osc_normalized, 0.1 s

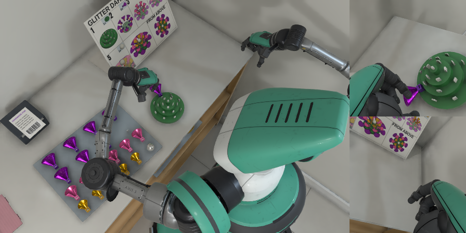R 388 -332 1032, -1 -1 -100, 100 -1 -1, 52, tips 15 1 125, 15 92 126, 6 43 74, -10 40 66, -22 39 59. L 539 37 901, 4 0 -100, 2 100 0, 11, tips 15 -28 125, 15 -66 126, 7 -43 74, -10 -40 66, -21 -39 60. Camera 27 384 1938, 31 -32 -89, -59 -80 8

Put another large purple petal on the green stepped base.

[0.000, 0.000, 0.000, 0.000, 0.000, 0.000, -0.08, 0.000, 0.000, 0.000, 0.000, 0.000, 0.000, 0.000, 0.000, 0.000, 0.000, 0.000, 0.000, 0.000, 0.000, 0.000, 0.015, 0.193, 0.000, 0.000, 0.009, 0.059, 0.75, 0.000, 0.000, 0.000, 0.000, 0.000, 0.000, 0.000, 0.000, 0.000, 0.000, 0.000, 0.000, 0.000, 0.000, 0.000]
